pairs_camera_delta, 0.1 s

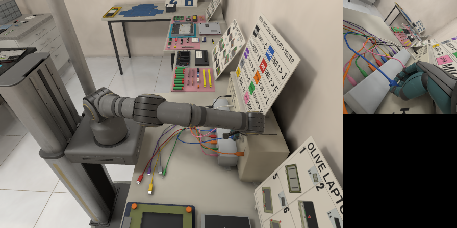R 256 91 833, 10 72 69, 1 -69 72, 10, tips 17 29 104, 20 52 105, 5 52 106. Base. Camera 776, -5 -74 -67

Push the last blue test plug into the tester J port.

position x=-6 y=-1 z=+0 rotation rx=+0.0 ry=+0.9 rz=+1.3 grip=-10 thumb thumb_x=-2 thumb_y=+27 thumb_z=-13 index index_x=-3 index_y=-15 index_z=-6 middle middle_x=+0 middle_y=-15 middle_z=-7 | base forward=+0 left=+0 turn_left=+0.0
